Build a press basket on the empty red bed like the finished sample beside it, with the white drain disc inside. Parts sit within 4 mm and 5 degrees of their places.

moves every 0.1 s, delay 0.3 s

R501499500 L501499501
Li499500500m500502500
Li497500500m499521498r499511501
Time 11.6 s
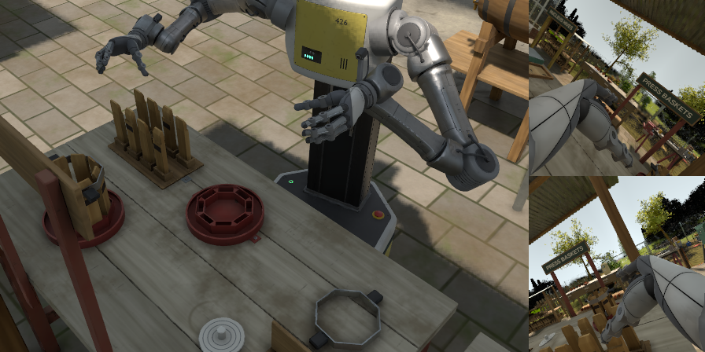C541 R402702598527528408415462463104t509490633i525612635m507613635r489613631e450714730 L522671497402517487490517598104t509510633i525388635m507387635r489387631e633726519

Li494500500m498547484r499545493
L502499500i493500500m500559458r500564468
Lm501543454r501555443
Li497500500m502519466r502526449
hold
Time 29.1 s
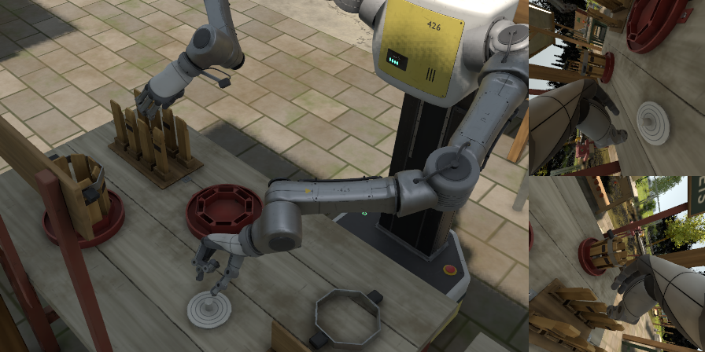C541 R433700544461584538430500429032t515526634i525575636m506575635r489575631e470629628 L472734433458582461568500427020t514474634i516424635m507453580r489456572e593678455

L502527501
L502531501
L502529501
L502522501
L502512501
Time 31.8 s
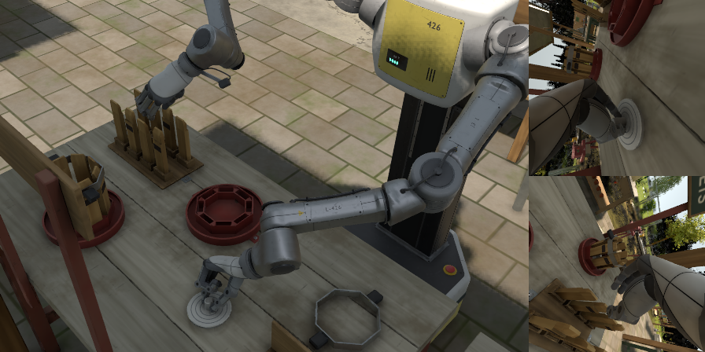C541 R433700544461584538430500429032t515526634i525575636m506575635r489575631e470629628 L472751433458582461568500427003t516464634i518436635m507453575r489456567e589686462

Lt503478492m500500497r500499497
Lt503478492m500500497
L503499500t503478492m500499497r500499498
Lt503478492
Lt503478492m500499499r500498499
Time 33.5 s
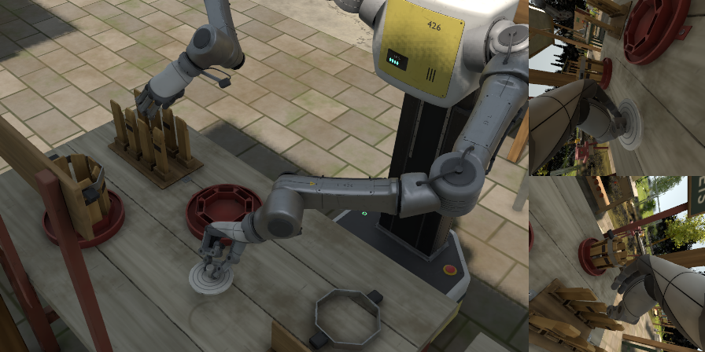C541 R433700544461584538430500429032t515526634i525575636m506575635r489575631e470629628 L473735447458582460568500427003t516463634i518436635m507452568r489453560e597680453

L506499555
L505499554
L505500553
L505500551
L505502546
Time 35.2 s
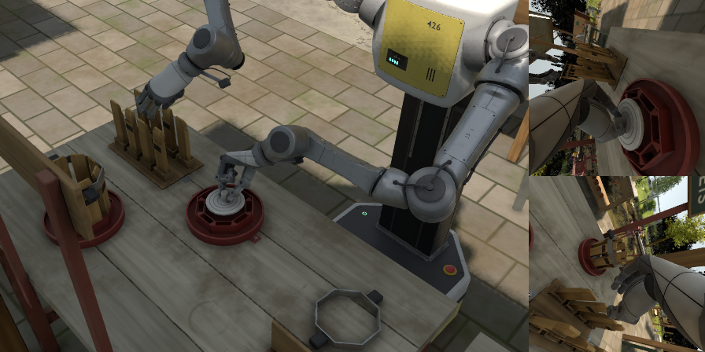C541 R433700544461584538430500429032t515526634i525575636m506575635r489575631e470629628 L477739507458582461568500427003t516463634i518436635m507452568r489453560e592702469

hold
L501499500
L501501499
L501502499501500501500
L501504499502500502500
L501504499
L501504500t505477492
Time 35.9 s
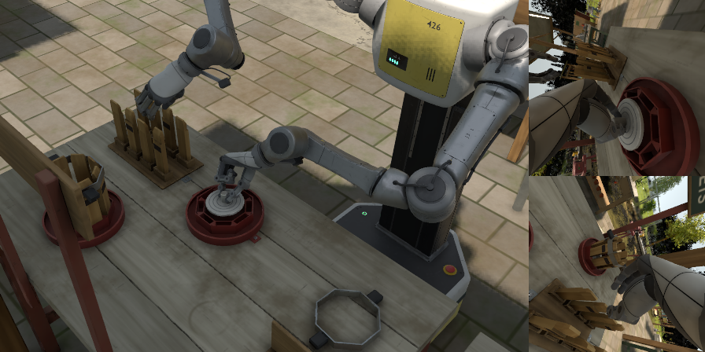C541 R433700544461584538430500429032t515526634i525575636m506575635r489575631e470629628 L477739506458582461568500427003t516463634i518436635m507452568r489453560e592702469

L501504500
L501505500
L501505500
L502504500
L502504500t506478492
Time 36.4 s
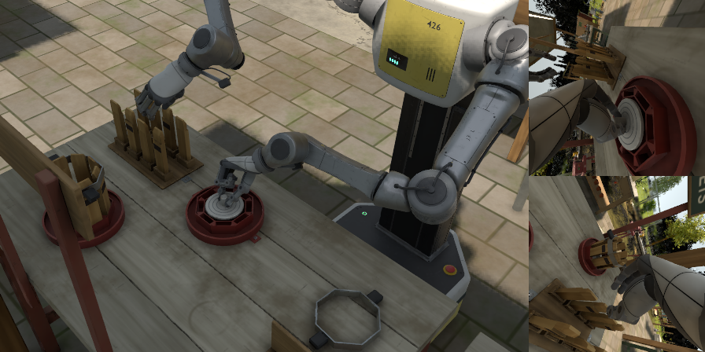C541 R433700544461584538430500429032t515526634i525575636m506575635r489575631e470629628 L476742506457582462568502427003t516463634i518436635m507452568r489453560e594704470

L502505500t506478492
L501505500t506478492
L501504500t506478492
L501504501t506478492
L502504501t506478492
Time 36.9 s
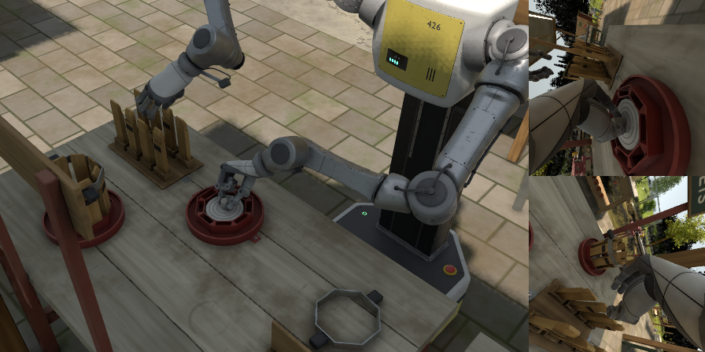C541 R433700544461584538430500429032t515526634i525575636m506575635r489575631e470629628 L477745506457582462568502427003t516463634i518436635m507452568r489453560e594706471

L502504500t506478492
L501503500t506478492
Lt506478492
Lt506478492
Lt506478492
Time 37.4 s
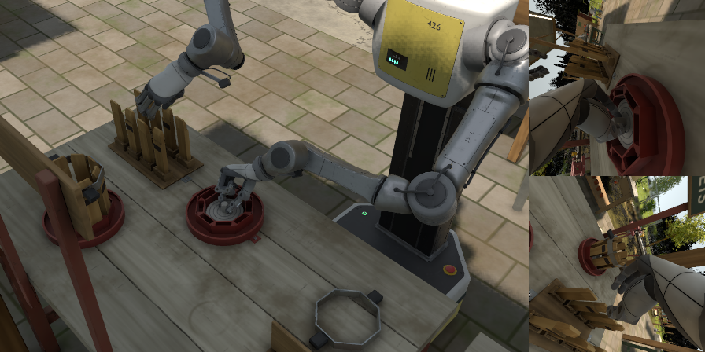C541 R433700544461584538430500429032t515526634i525575636m506575635r489575631e470629628 L477748506457582462568503427003t516463634i518436635m507452568r489453560e595707472

Lt507478492i503520492
Re501493495 Lt507478492
Re503484492 Lt506478492
Re504480490 L502500500t507478492
Re504480489 Lt507478492
Re505478487 Lt507478492
Lt507478492
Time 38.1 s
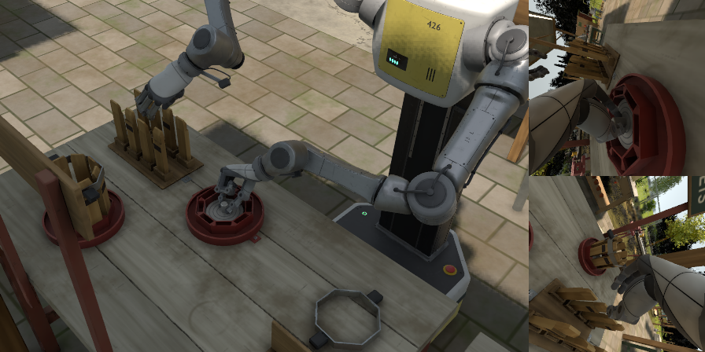C541 R433700544461584538430500429032t515526634i525575636m506575635r489575631e471626627 L476748506456582462568503427003t516463634i519436635m507452568r489453560e595708472

Re502493494 Lt507478492
Lt507478492
Lt508478492
Lt508478492
Lt507479492
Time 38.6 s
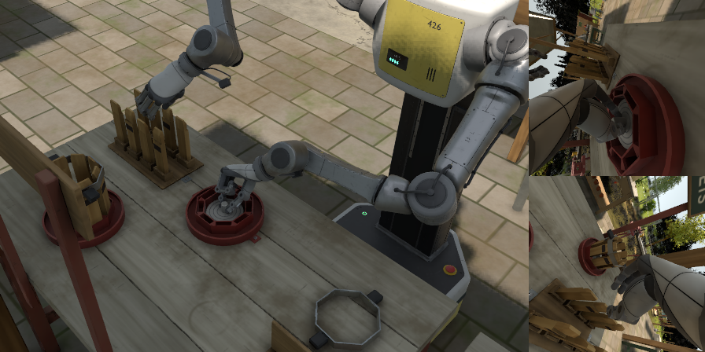C541 R433700544461584538430500429032t515526634i525575636m506575635r489575631e473617623 L477748506456582462568503427003t516463634i519436635m507452568r489453560e595708472

Lt504490497i500510497
L501499500t500501500i500500501
Li500499500
L501498499
L501491499t500500499i500499499
L502480500t500501500
L506468496t499505500i500495500m500500501r500501501
L512459488t499509500i499491500m500501506r500502505
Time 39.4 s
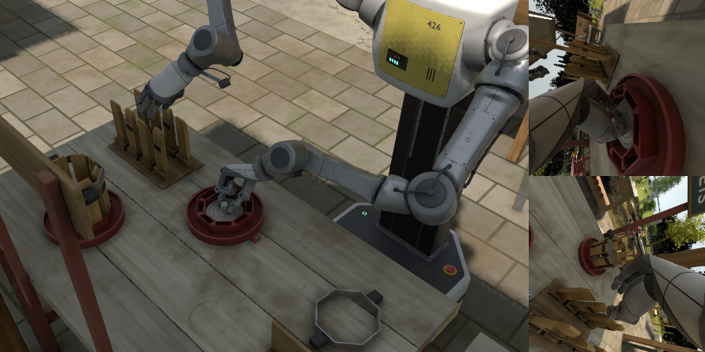C541 R433700544461584538430500429032t515526634i525575636m506575635r489575631e473616623 L477748506457582462568502427006t516465634i519434636m507452568r489453560e595707472

L524455476502502501500t498511500i498489500m500502508r500503507
L536455462505504502500i498492500m500502508r500503507
L546459451510506504500t499505500m499500506r500501506
L551462446515509506500m499499504
L553465443519507505500
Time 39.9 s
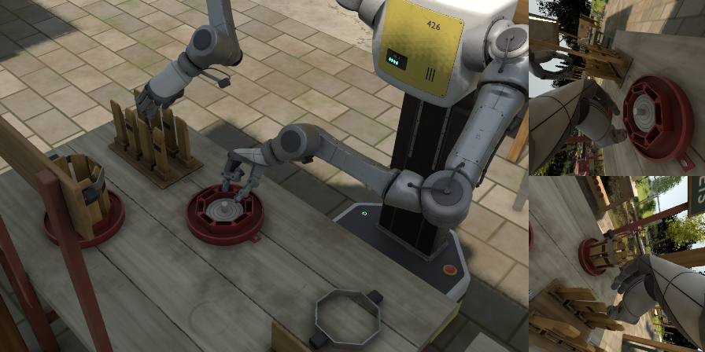C541 R433700544462584538430500429032t515526634i525575636m506575635r489575631e473616623 L484729499455582465567505426020t514475634i517424635m507453574r489456566e598699462

L553466442522502502500m500500502r500500501
L550467445524493499500
L547468448525484495500
L543471453524477493500e551474495
L538474458523471492500e546478499
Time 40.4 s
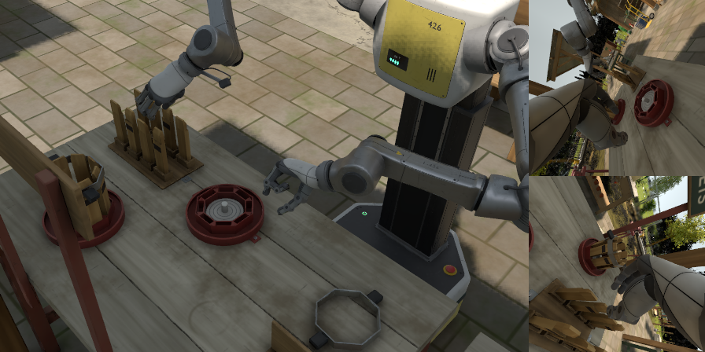C541 R434700544461584538430500429032t515526634i525575636m506575635r489575631e473616623 L510710471446584494560533427025t514478634i517421635m507453580r489456571e633678440

L535478462522469492500
L532479466521468493500
R500507501 L531480468521468495500
R499519500 L530481468522469497500
R499529500 L531482468522471499500
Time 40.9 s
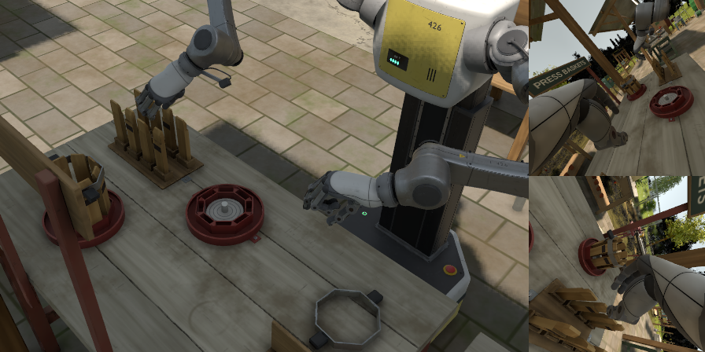C541 R434700544461584538430500429032t515526634i525575636m506575635r489575631e473616623 L532696449456589509587545481025t514478634i517421635m507453580r489456571e661665438

R499535500 L531482467522474500500
R500533501e494519489 L530482469517481501500
R500526501e496514489 L526484474510489501500
R501515501 L518489483505495500500
R501506501 L508494493
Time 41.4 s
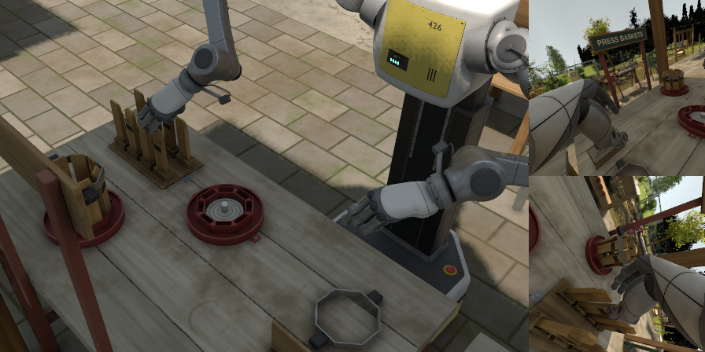C541 R433713543462584539430501429032t515527634i525575636m506575635r489575631e471623620 L548686431451585521582536544025t514478634i517421635m507453580r489456571e680664443

hold
hold
hold
L501499501
hold
R500499502
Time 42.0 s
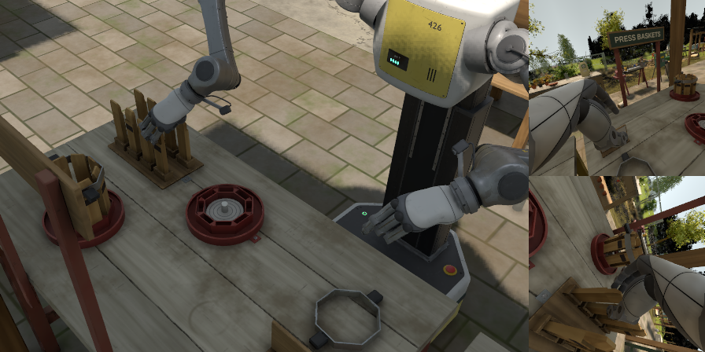C541 R433719543461584538430500429032t515526634i525575636m506575635r489575631e470627618 L554682425450583523579533552025t514478634i517421635m507453580r489456571e686657445

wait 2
Ri500499500m500499500
Rt501505502i502496501m501496501
Rt502513498i501492498m500493497
Rt503515497i501492498m500493497
Rt503516496i499492498m499493497
Rt502513497i499493498m499493497
Rt502511497i498493498m499493497
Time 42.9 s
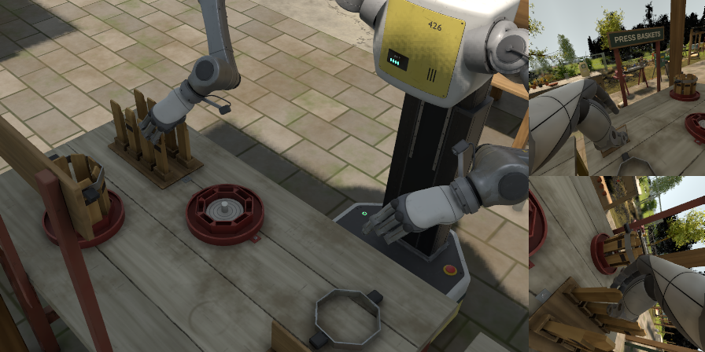C541 R433719543461584538430500429024t515531635i526571636m507571635r489575631e470627618 L554682425450583523579533552025t514478634i517421635m507453580r489456571e686657445

Rt503514495m500493496
Rt503515494i499493498
Rm500494497
hold
hold
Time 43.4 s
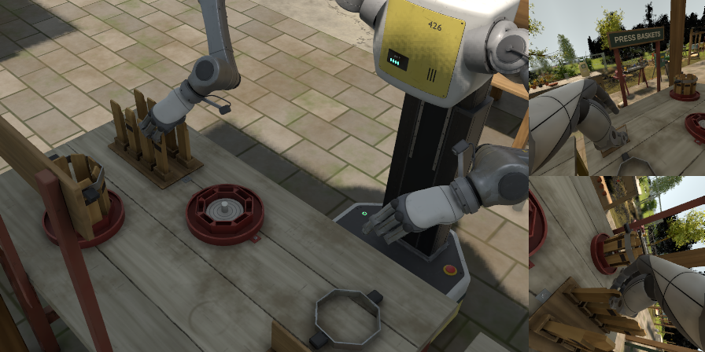C541 R433719543461584538430500429005t518543632i525565634m506565632r489575631e470627618 L554682425450583523579533552025t514478634i517421635m507453580r489456571e686657445

R500488501
R502476500
R510468494500499500500
R518467487500496500500e505482495
R527477480500486500500e504486497
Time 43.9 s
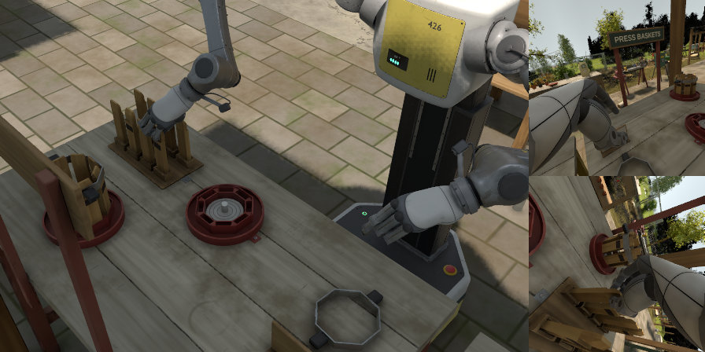C541 R433716543461584538430500429005t518544632i526565634m506565632r489575631e470626619 L554682425450583523579533552025t514478634i517421635m507453580r489456571e686657445

R533490476500475500500e502495501
R534498475500469500500
R533500476500467499500
R533501476500467499500
R533501476500467499500e499502502
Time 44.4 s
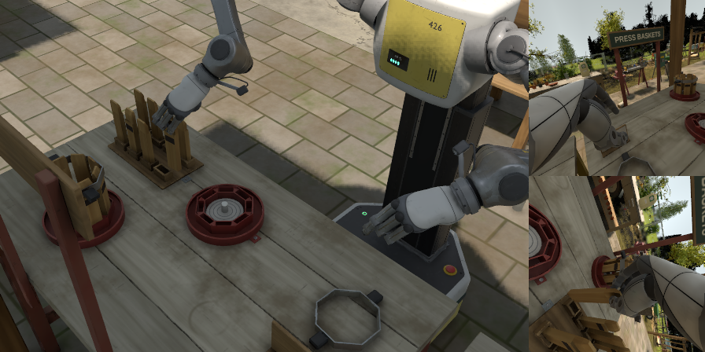C541 R445705533452584527451500413005t518544632i526565634m506565632r489575631e472619620 L554682425450583523579533552025t514478634i517421635m507453580r489456571e686657445

R534501475500467499500e499501499
R533500475499466499500e499503497
R532500475499466499500e499502494
R531500475500466499500e500498487
R530500475500467499500e501496480
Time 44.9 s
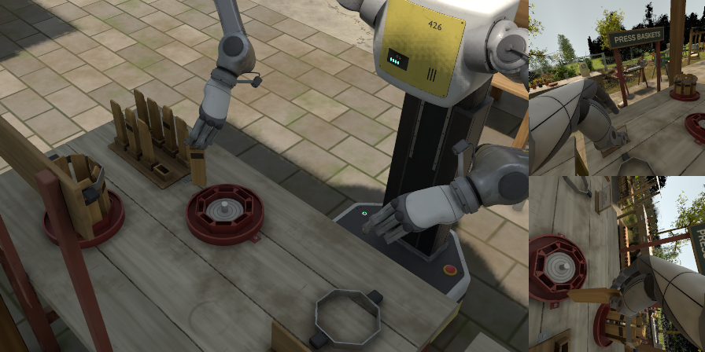C541 R463705518446584496509501400005t518544632i526565634m506565632r489575631e472620622 L554682425450583523579533552025t514478634i517421635m507453580r489456571e686657445

R530500474500468498500
R529501476500473499500
R526503479500481499500
R519508485500490499500
R511510492
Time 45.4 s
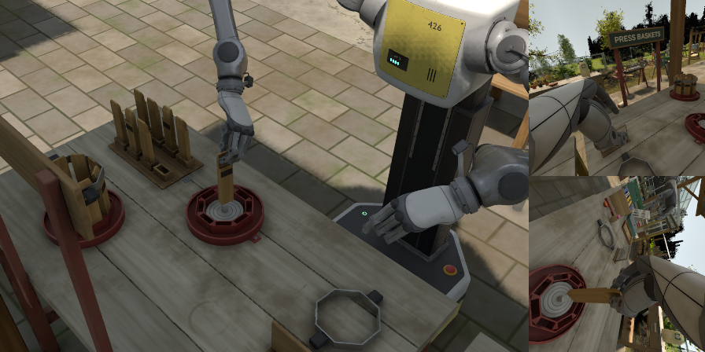C541 R479705503458585467564501423005t518544632i526565634m506565632r489575631e472618614 L554682425450583523579533552025t514478634i517421635m507453580r489456571e686657445

R505507498
hold
R500499501499499500500
hold
hold
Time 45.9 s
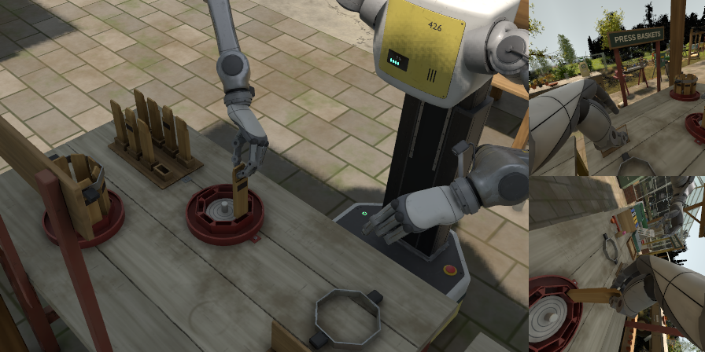C541 R487709497464585462573501432005t518544632i526565634m506565632r489575631e472620605 L554682425450583523579533552025t514478634i517421635m507453580r489456571e686657445

hold
hold
hold
R500500502
hold
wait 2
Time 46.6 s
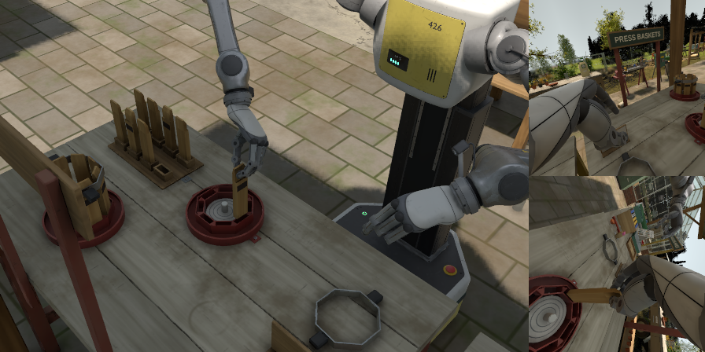C541 R487709496464585461574500433005t518544632i526565634m506565632r489575631e472621606 L554682425450583523579533552025t514478634i517421635m507453580r489456571e686657445

hold
R500500502
R499502502499500499500
R499502502
R499502501500499499500
R501502501
R502501500
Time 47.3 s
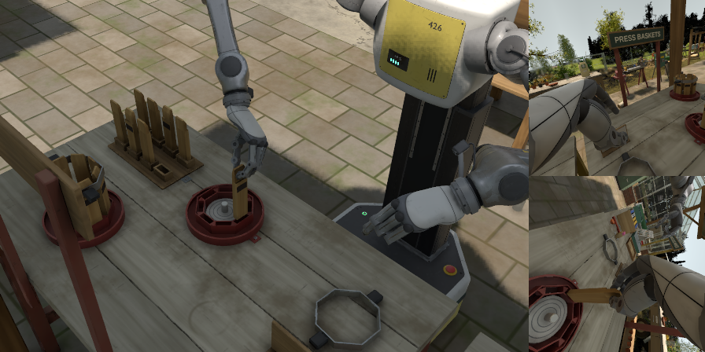C541 R486710497465585460574499433005t518544632i526565634m506565632r489575631e472622606 L554682425450583523579533552025t514478634i517421635m507453580r489456571e686657445

R503500498
R503501498
R502503500
R501504502
R500504502
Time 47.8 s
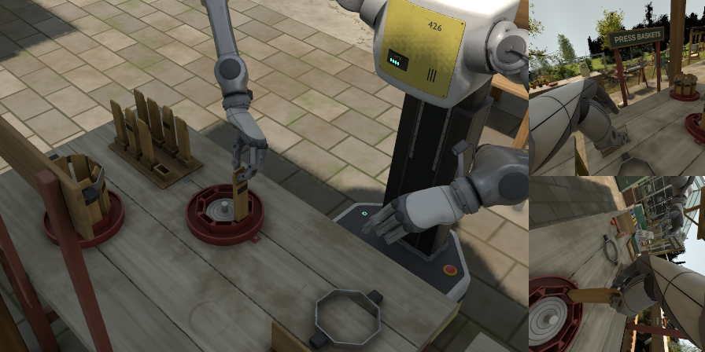C541 R487711496465585460575499433005t518544632i526565634m506565632r489575631e471623605 L554682425450583523579533552025t514478634i517421635m507453580r489456571e686657445

R500504502499500500500
R500504502
R499505502
R499505502
R500505502
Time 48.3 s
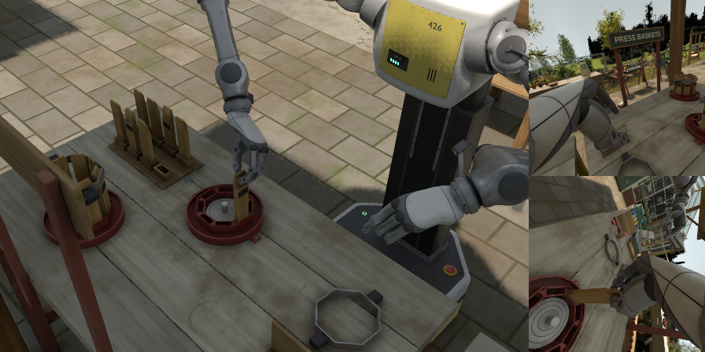C541 R487714496465585460575499433005t518544632i526565634m506565632r489575631e471626605 L554682425450583523579533552025t514478634i517421635m507453580r489456571e686657445

R500504502
R500504502
R500504501
R500503501
hold
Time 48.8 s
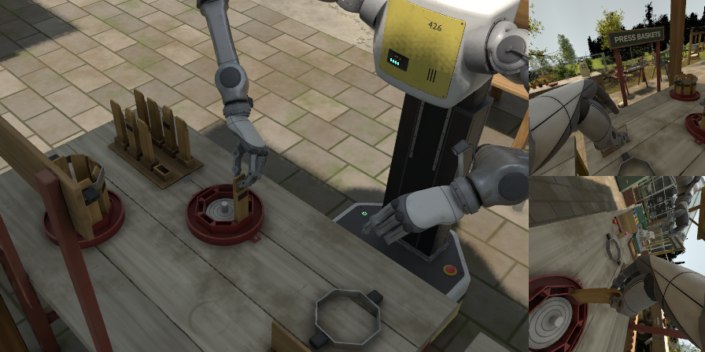C541 R487717496465585460575499433005t518544632i526565635m506565632r489575631e470629606 L554682425450583523579533552025t514478634i517421635m507453580r489456571e686657445

hold
Rt502511496i499494498m500495498
Rt501504499i500498500m500498500
R500498501t500499500i500501500m500501500
R500495502r500501500
R500484502t500499500i500501500r500502500
R498472504500501500500i500501500m500501500
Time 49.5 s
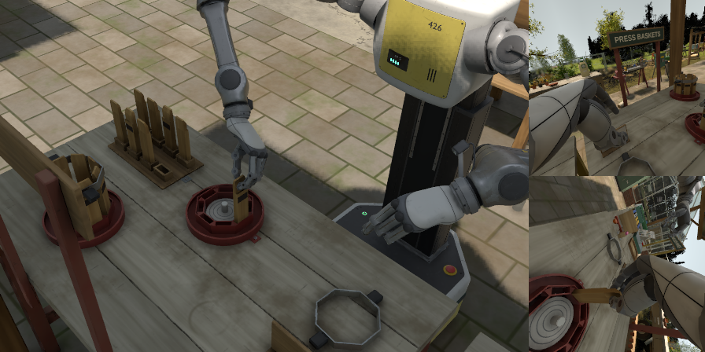C541 R487718496465585460575499433006t518543632i526566635m506565632r489575631e470630606 L554682425450583523579533552025t514478634i517421635m507453580r489456571e686657445

R491465517500505500500t500497500i500503500m500503500r500504500
R483465531498511499500t498490501i500506500m500508501r500505500
R476477541493521497500t498488501i499506500m500508502r500504500
R471491547489530496500t498489501r500501500
R469498548488534495500t499493501m501502502r500498500e500545566
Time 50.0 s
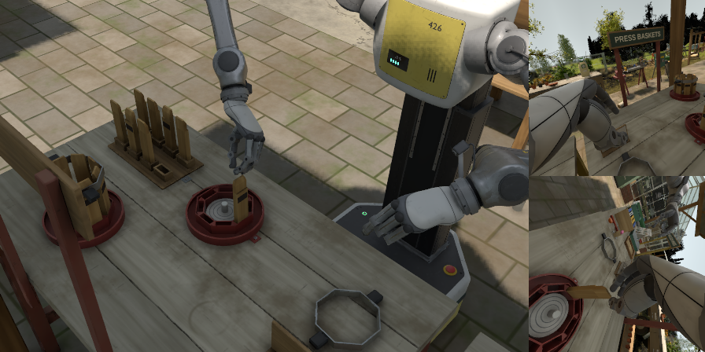C541 R484706501463585461571498430011t517541632i526569635m506568632r489579631e472621610 L554682425450583523579533552025t514478634i517421635m507453580r489456571e686657445

R470499546489535494500r500497500
R472499541495536493500i500501501r500497500
R473499538501536492500t500499500r500497500
R475499535506536493500
R475500534510536494500r500498500
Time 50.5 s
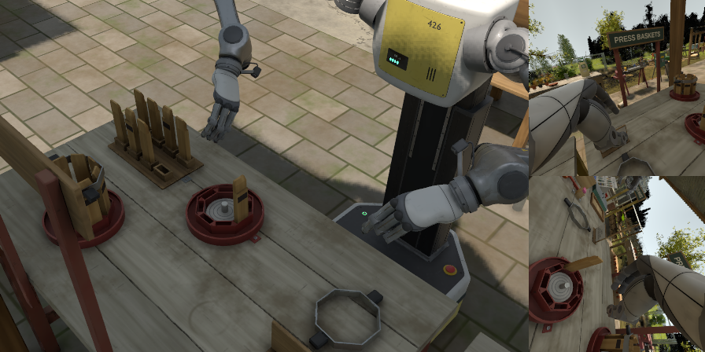C541 R468702525452583471521479404031t515527634i525574635m507575635r489579631e472634643 L554682426450583523579533552025t514478634i517421635m507453580r489456571e686657445

R476501533512536495500e497486481
R477503532512535496500r500499500e496488476
R477509532509532498500
R478517532506527499500
R484527524503516500500
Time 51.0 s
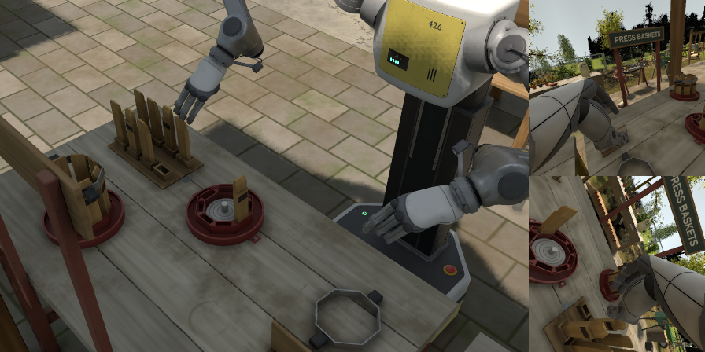C541 R454702545458589514455493411032t515527634i525575636m507575635r489576631e474630645 L554682425450583523579533552025t514478634i517421635m507453580r489456571e686657445

R491533514
R497530506
R500522502
R501512500500500500500
hold
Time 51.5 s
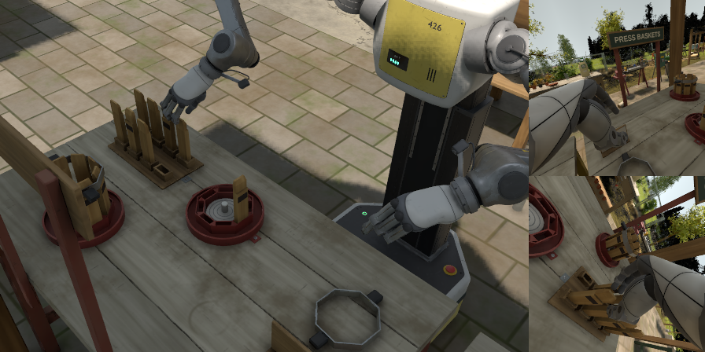C541 R446714558467588533430500429032t515527634i525575636m507575635r489576631e472633641 L554682425450583523579533552025t514478634i517421635m507453580r489456571e686657445

hold
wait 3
R501499500
Re499497496
hold
hold
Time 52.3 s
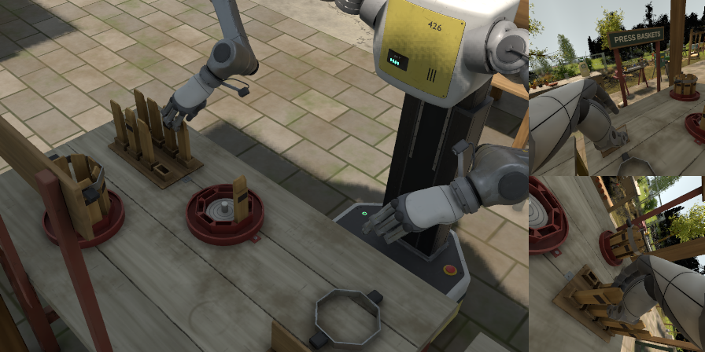C541 R446719557467588533430500429032t515527634i525575636m507575635r489576631e471636640 L554682425450583523579533552025t514478634i517421635m507453580r489456571e686657445

hold
Rt501506501i500496500m500496501
Rt501508500i501492498m500493497
Rt503514497i501492498m499493497
Rt503516496i500492498m499493497
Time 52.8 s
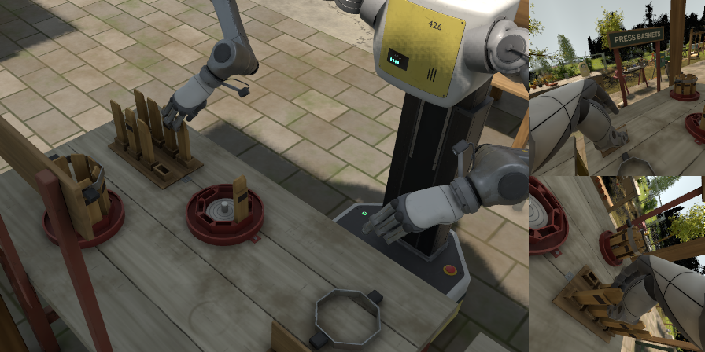C541 R446719557467588533430500429032t515527634i525575636m507575635r489576631e471635640 L554682425450583523579533552025t514478634i517421635m507453580r489456571e686657445

Rt503514496i499493498m499493497
Rt502511498i499493498m500493497
Rt502512497i499493498m500493497
Rt503513496m500493497
Rt503515494
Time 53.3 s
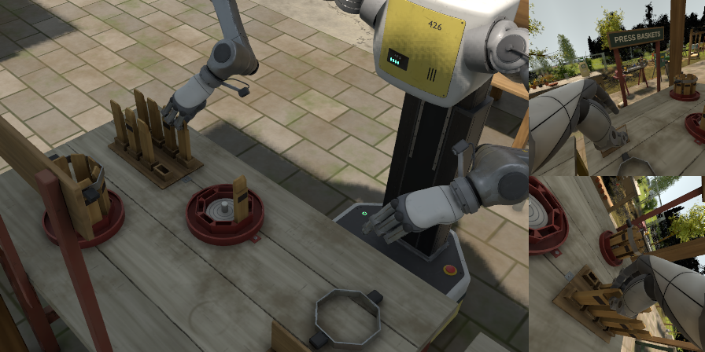C541 R446719557467588533430500429006t517543632i526565634m506565632r489576631e471635640 L554682425450583523579533552025t514478634i517421635m507453580r489456571e686657445

Ri498493497
Rt503514494
hold
R500497501
R501488501
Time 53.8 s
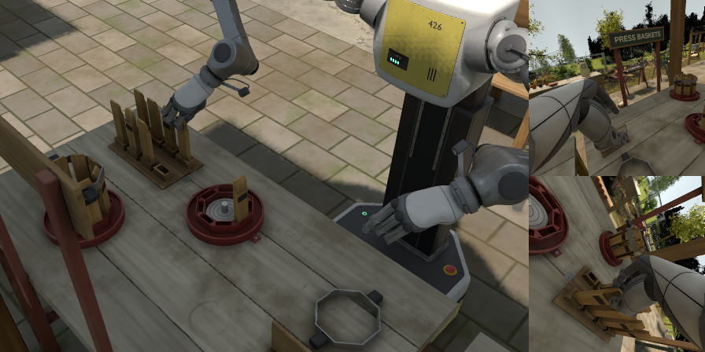C541 R446719557467588533430500429005t518544632i525565634m506565632r489576631e471635640 L554682425450583523579533552025t514478634i517421635m507453580r489456571e686657445

R502477499
R509468491
R519466481500501500500
R529478467500508500500e492492455
R536492457500515500500e490497430
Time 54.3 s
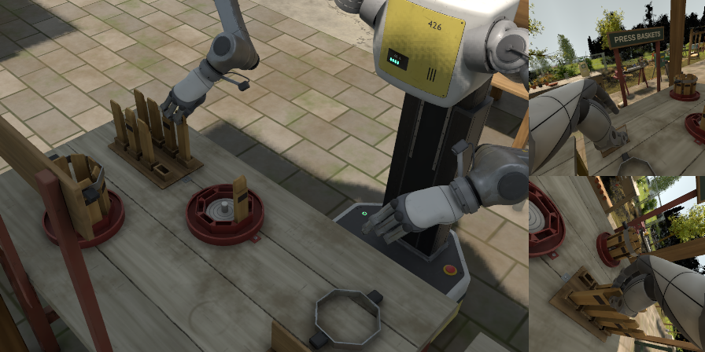C541 R446713557467588533429500429005t518544632i525566634m506565632r489576631e472633641 L554682425450583523579533552025t514478634i517421635m507453580r489456571e686657445

R540498451501520500500e493502416
R541499451501524500500e500504413
R541500452500525500500e510500412
R541500453500525500500e522486412
R539499455500523500500e533473417
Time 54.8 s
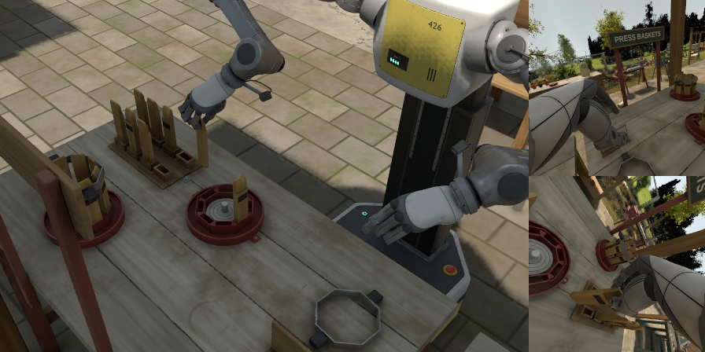C541 R464705537476589540415500447005t518544632i525566634m506565632r489576631e469630615 L554682425450583523579533552025t514478634i517421635m507453580r489456571e686657445

R536498458499521500500e539472427
R531499465499517500500e536483442
R524502473499512500500e526497459
R516507482
R509510490
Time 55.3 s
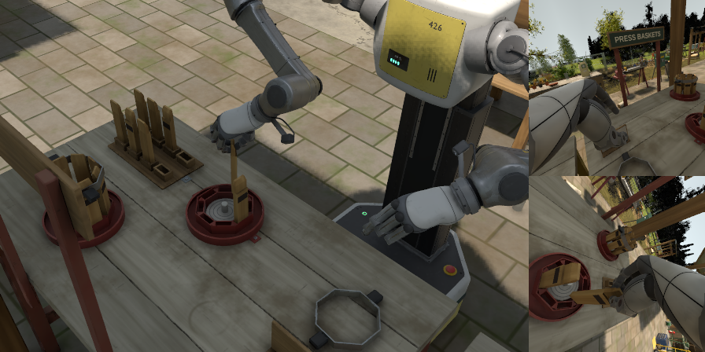C541 R485705512495589546401500488005t518544632i525566634m506565632r489576631e482621572 L554682425450583523579533552025t514478634i517421635m507453580r489456571e686657445

R504507497500500500500
hold
hold
hold
hold
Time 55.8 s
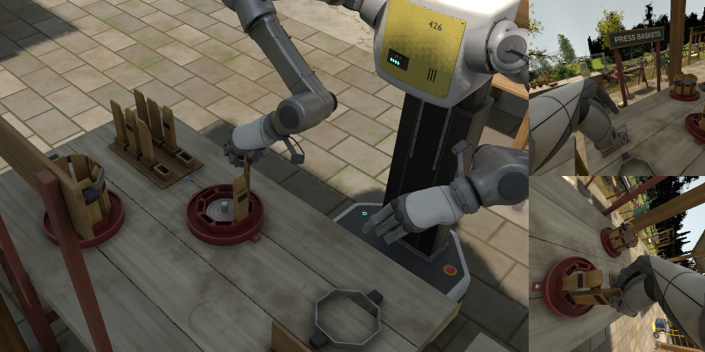C541 R491709505498589546400500496005t518544632i525566634m506565632r489576631e490622559 L554682425450583523579533552025t514478634i517421635m507453580r489456571e686657445

hold
hold
R500499502
hold
R500499502
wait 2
R500500502500500499500
R500501502499499498500
R500502501
R500503501500499499500
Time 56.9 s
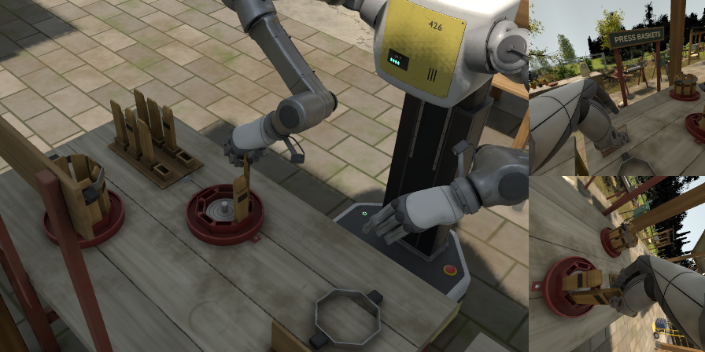C541 R491709505498589546400500496005t518544632i525566634m506565632r489576631e490622559 L554682425450583523579533552025t514478634i517421635m507453580r489456571e686657445

R500503501500499499500
R501502502
R502501502
R504500502
R504501501
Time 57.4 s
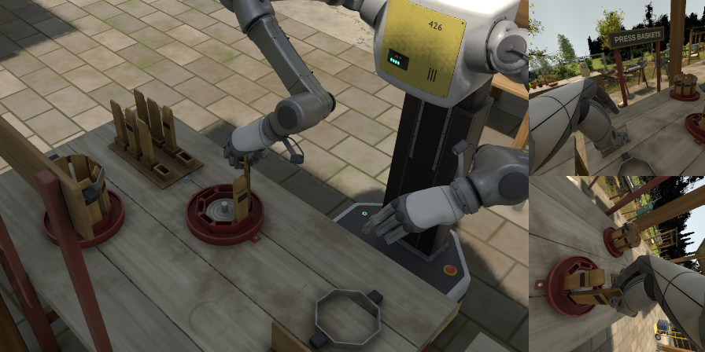C541 R491711505500589545400503494005t518544632i525566634m506565632r489576631e489623559 L554682425450583523579533552025t514478634i517421635m507453580r489456571e686657445

R502503501
R500504501
R499504502
R499505502
R500505502
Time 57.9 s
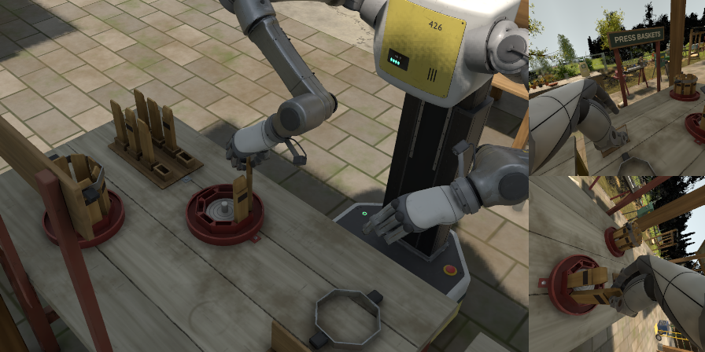C541 R493712505500589545400503494005t518544632i525566634m506565632r489576631e490624559 L554682425450583523579533552025t514478634i517421635m507453580r489456571e686657445

R500504501
R499504501
R499504501
R499505502
R500505502
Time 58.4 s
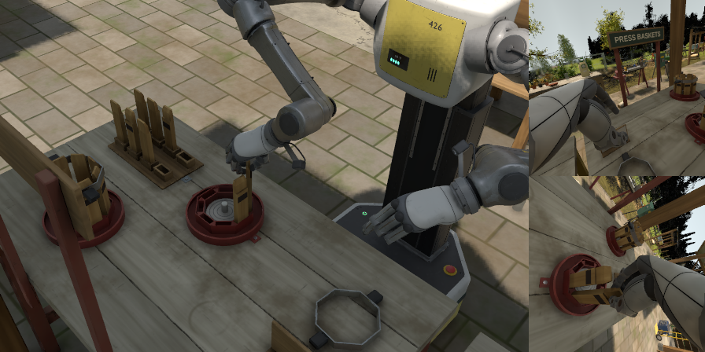C541 R492715505500589545400503494005t518544632i525566634m506565632r489576631e489626558 L554682425450583523579533552025t514478634i517421635m507453580r489456571e686657445

R500504502
R500503501
hold
R500500502
hold
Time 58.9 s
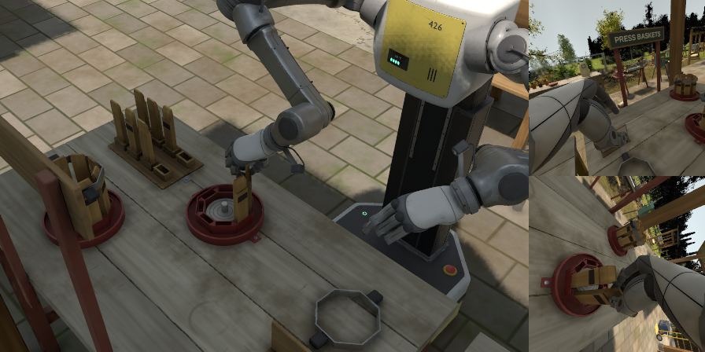C541 R492718505500589545400503494005t518544632i525566634m506565632r489576631e489628558 L554682425450583523579533552025t514478634i517421635m507453580r489456571e686657445

hold
Rt501507498i499496499m500497499
R500499502t500499500i500499500m500499500
Ri500501500m500501500r500501500
R500496501
R500486501t500500499i500501500m500501500r500502500
R498474503t500499500i500501500m500501500r500502500
R491466513500499500500t499495500i500505500m500505500r500505500e496476516
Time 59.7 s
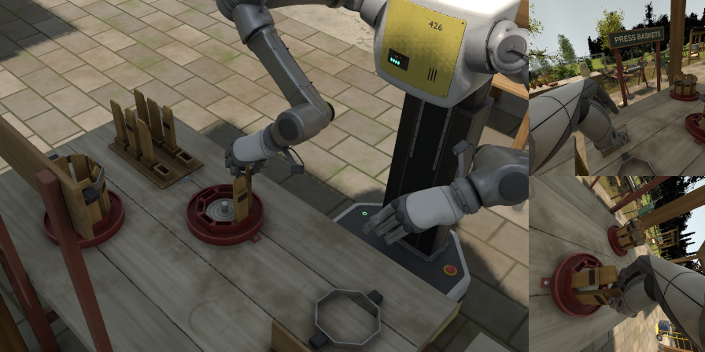C541 R492718505500589545400503494008t517542632i525567634m506565632r489576631e489628558 L554682425450583523579533552025t514478634i517421635m507453580r489456571e686657445

R482465524500496499500t498488502i500507501m500508502
R470475536501491497500t498488502i500507501m500508503r500502500
R462487544502485495500t498490501i500503501r500499500
R458496548503482493500m500501501r500498500e475494564
R458499549502481492500r500497500e479497569
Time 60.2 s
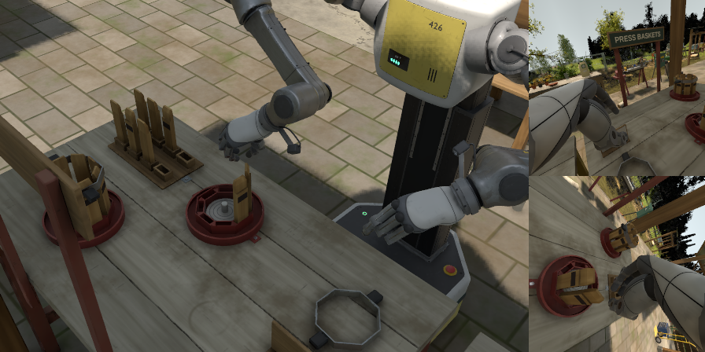C541 R488705510499589545400503491018t517537632i525572634m506571632r489581631e486619566 L554682425450583523579533552025t514478634i517421635m507453580r489456571e686657445

R460499549501481495500t500498500r500497500e484500569
R460499550500482499500r500497500e489504569
R460499550500483505500r500497500e494506567
R461501550500484510500e499507562
R462502549500484511500
